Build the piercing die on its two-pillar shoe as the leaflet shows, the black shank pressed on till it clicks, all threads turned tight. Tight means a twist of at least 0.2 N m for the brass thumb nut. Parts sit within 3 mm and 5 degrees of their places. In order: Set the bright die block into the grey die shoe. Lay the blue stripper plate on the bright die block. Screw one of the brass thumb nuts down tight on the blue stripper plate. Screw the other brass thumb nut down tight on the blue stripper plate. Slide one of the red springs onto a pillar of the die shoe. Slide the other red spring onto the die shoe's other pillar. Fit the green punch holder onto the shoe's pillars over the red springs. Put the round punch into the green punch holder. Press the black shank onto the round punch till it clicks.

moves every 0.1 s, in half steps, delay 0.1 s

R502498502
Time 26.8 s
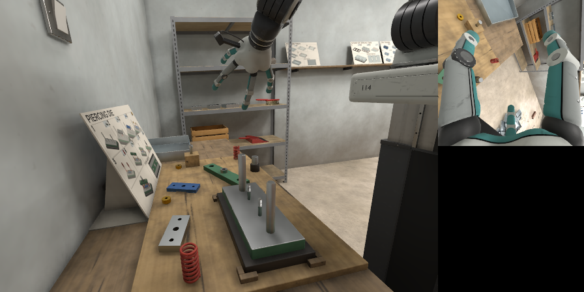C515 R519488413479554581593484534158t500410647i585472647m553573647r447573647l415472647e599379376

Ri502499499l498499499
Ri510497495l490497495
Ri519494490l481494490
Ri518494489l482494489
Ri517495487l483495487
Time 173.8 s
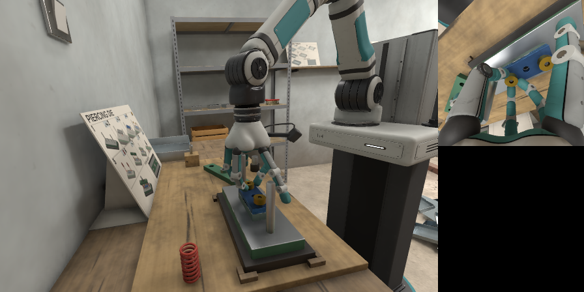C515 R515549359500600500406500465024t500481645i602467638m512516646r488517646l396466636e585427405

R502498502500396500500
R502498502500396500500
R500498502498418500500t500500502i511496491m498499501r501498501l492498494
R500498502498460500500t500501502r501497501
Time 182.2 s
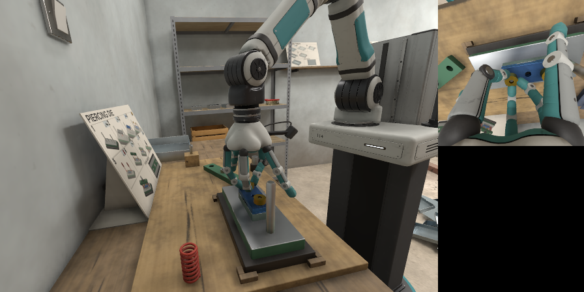C515 R515550359500600501416501446018t500484645i596469643m513513645r492515645l405469643e585427405

R500496502498542500500m481484485r510480486
R500496502498538500500
R502496500500526500500m479485485r508479486
R500496500500512500500
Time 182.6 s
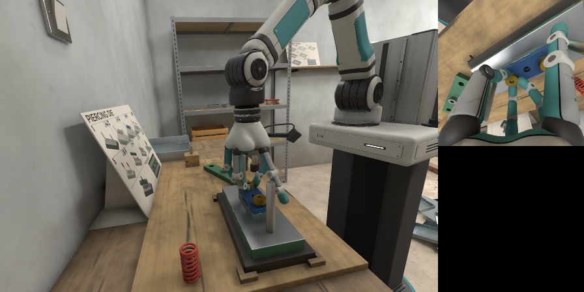C515 R515550359500600500403500475018t500484645i597469642m514512645r493516645l408470644e585427405

Rt501524483m478486484r507479486
hold
Rt501522485i503499498m482485486r509482488
R500496502500496500500t500511494i501500499m491493495r503491495
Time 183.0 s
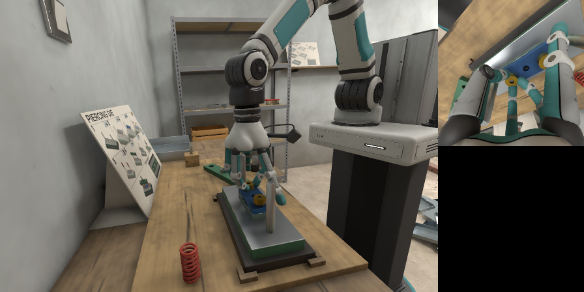C515 R515550359500600500402500480018t500484645i597469642m514512645r493516645l408470644e585427405

R500496502500490500500t500499500i499500500m500500501r500500501
R502496500500486500500m500501500r499500500
R502496500500482500500i502499499r499500499
R502498502500470500500t500500499m500501499r500500499
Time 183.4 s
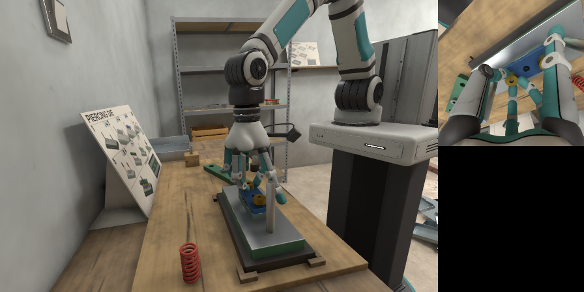C515 R515549359500600500404501474022t500482646i593470645m515513646r492517646l408470644e585427405

R500498504498452500500t500499499i505498497m501502499r500501499l499500499
R500498504498430500500t500494500i507498496m503505500r497504500l495499497
R502498502500410500500t500491501i510497493m502507501r494506500l488496492
R502498502500402500500t500493501i513496490m501506501r494504501l487496491
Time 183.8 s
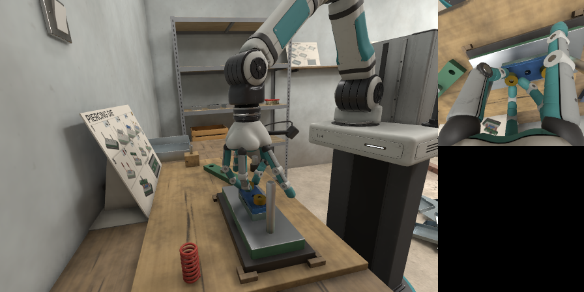C515 R515549359500600500419500441026t500479645i597468642m516515645r490519645l406469643e585427405

R500498502500402500500t500499501i513496489m498503501r497500501l484495488
R500498502500430500500t500505501i509497492m496498501r501495501
R502498502500470500500t500509500m494494500r504492500
R502498504500492500500t500510500m493491500r506491500
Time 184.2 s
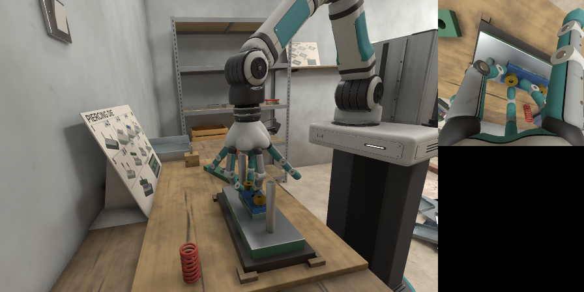C515 R515549359500600500472501404035t500475647i609465633m515520647r485521647l389464631e585427405

Rt500505498i502499498m497495498r503496498l500500499
Rt500513492i499500501m493490493r507490493l502501502
Rt500522485i496501503m487483486r513483487l504501504
Rt500518489i493502506m489486490r511486490l506502505
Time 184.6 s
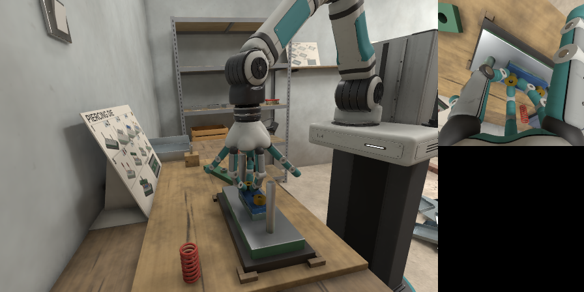C515 R516549359500600501476501403020t500483646i611464631m511515646r489515646l390464632e585427405

R500496502i494502505l507502505
Rt500516490i494502505l506502505
Ri495502504l506502504
R500496502500506500500l506502504
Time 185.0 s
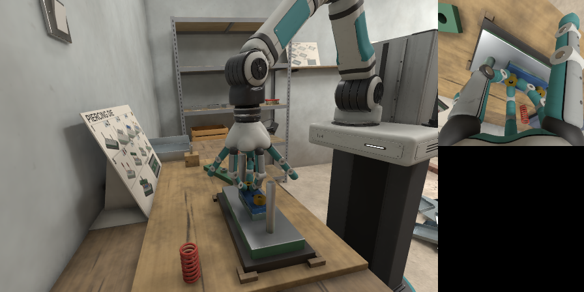C515 R516549359500600501476501403019t500484645i604466637m510514646r489515646l397467637e585427405

R500496502500514500500
R500496502498520500500i498501501l504501503
R502496502498522500500l504501502
R502496502500520502500t500517489m487487489r509485490l502501501
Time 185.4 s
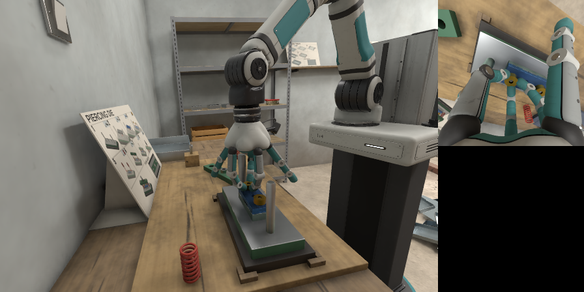C515 R515549359501600500467500406019t500484645i600468640m512514646r490515646l402468641e585427405

R502496502500520500500t500520487i497501502m485485487r510483488l499500499
R502496502500522500500t500522485i495501503m483484486r511481487l501501500
R502496502500522500500t500524483m481483484r511479485l503501501
R502496502500520500500i498501501m480484484
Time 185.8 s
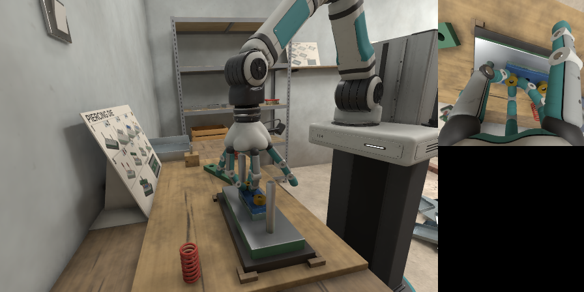C515 R515549359500600500453500412018t500484645i597469642m513512646r492516645l405469642e585427405

R502496502500522500500i499501501l504501502
R502496502500522500500i499501500m478485484r508478486
R502496500500522500500
R502496500500522500500
